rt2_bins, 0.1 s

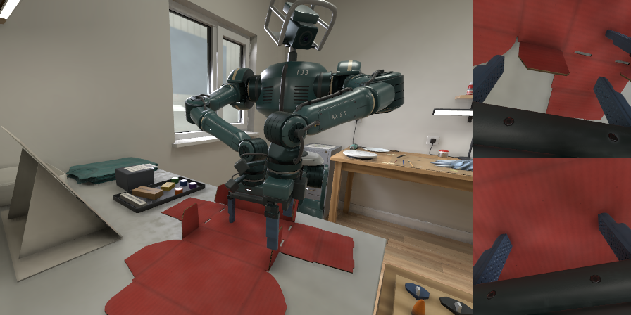R 464 13 815, 0 0 -100, -1 -100 0, 106. L 561 121 885, -12 -1 -99, -99 0 12, 110. Base. Camera 988 218 1127, -88 -42 -22, -44 90 2

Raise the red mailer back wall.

0 128 128 128 128 128 128 8 127 127 119 127 128 126 0 128 128 128
